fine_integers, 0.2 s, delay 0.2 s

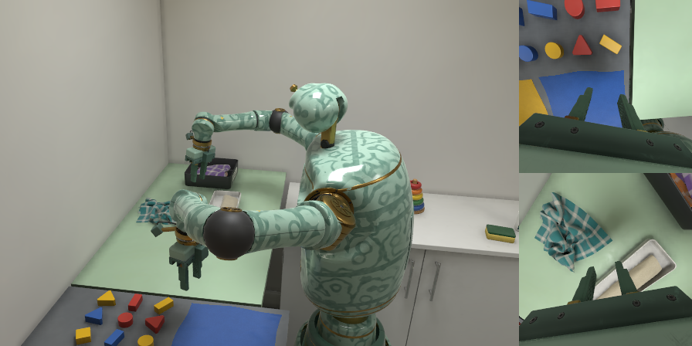R 577 -344 135, 13 1 -99, -48 -88 -7, 35. L 429 247 124, 1 -1 -100, -29 -96 1, 46. Base. Camera 128 1188 857, 13 -91 -40, -99 -15 3
57673,-34365,13485,-29981,7668,-1910,3530,42910,24680,12447,30987,-4643,106,4617,0,0,0

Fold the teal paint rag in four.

60076,-26471,11091,-31122,3526,-725,3673,42922,24715,12432,30973,-4641,105,4618,23,1,0
